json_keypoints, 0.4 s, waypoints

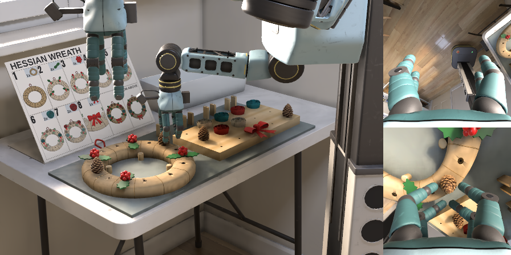R 324 -338 74, 1 -1 -100, 13 -99 1, 35, tips 19 -24 130, 19 28 131, -19 11 126, -19 -9 126. L 428 307 443, 0 0 -100, 0 -100 0, 112, tips 19 66 131, 19 -66 131, -19 -66 131, -19 66 131. Base. Camera 342 1297 754, -4 -93 -37, -100 5 -1
{"right": {"points": [323.1, -336.1, 194.1, 320.1, -310.1, 73.7, 327.3, -365.0, 74.4], "thumb": [19.1, -23.9, 129.8], "index": [18.6, 27.8, 131.1], "middle": [-18.6, 10.7, 126.5], "ring": [-18.6, -8.8, 126.4]}, "left": {"points": [427.8, 306.6, 562.6, 427.6, 240.7, 442.7, 427.6, 372.4, 442.5], "thumb": [18.6, 66.1, 131.1], "index": [18.6, -66.1, 131.0], "middle": [-18.6, -66.1, 131.0], "ring": [-18.6, 66.1, 131.0]}, "base": [0.0, 0.0, 0.000]}

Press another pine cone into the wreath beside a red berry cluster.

{"right": {"points": [272.1, -364.1, 224.1, 262.2, -336.6, 103.9, 282.3, -393.3, 104.3], "thumb": [19.1, -27.4, 130.8], "index": [18.6, 28.7, 131.1], "middle": [-18.6, 26.5, 130.7], "ring": [-18.6, -26.8, 130.6]}, "left": {"points": [427.6, 306.8, 562.4, 427.3, 240.7, 442.5, 427.3, 372.4, 442.3]}}
